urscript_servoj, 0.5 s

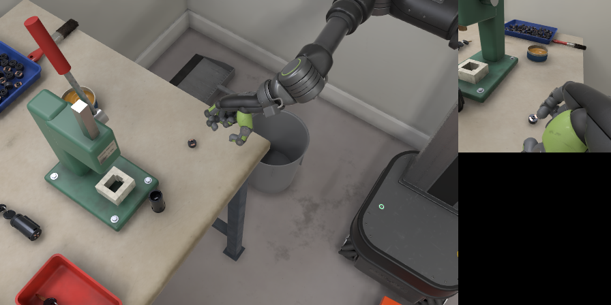R joints 114 106 65 108 43 68 -64, 445 -517 91, 54 3 -84, -5 -100 -7, 19, tips 18 26 98, 20 74 98, 6 50 71, -12 46 64, -26 44 58. Torso joints 668. Camera 881 -211 965, -41 -27 -87, -57 82 1
servoj([1.9879, 1.8540, 1.1302, 1.8862, 0.7495, 1.1937, -1.1091])
rq_move(196)
set_thumb([0.018, 0.026, 0.098])
set_index([0.020, 0.074, 0.098])
set_middle([0.006, 0.050, 0.071])
set_ring([-0.012, 0.046, 0.064])
set_little([-0.026, 0.044, 0.058])
set_torso([0.668])

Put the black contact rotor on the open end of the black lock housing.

servoj([1.9431, 1.7240, 1.0429, 1.7351, 0.7239, 1.2012, -1.0307])
rq_move(195)
set_middle([0.006, 0.050, 0.070])
set_ring([-0.012, 0.047, 0.064])
set_little([-0.026, 0.044, 0.059])
